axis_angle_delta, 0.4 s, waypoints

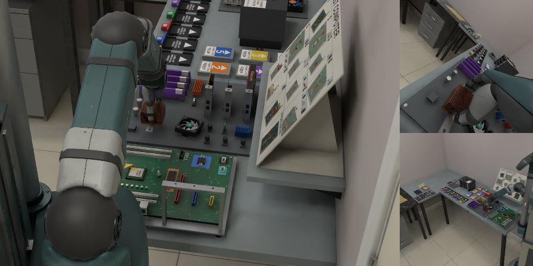R 189 689 67, 0 0 -100, 21 98 0, 53, tips 15 12 124, 24 80 126, 6 80 126. Base. Camera 155 -708 1040, 9 79 -60, 99 -10 2

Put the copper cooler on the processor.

position: -8.7 -14.2 2.2; rotation: -0.05 0.00 1.00 5.6; gripper: 3.9; thumb: 0.1 2.1 -0.3; index: -0.1 -1.1 -0.1; middle: 0.0 -1.1 -0.2
base: 0.0 0.0 0.0
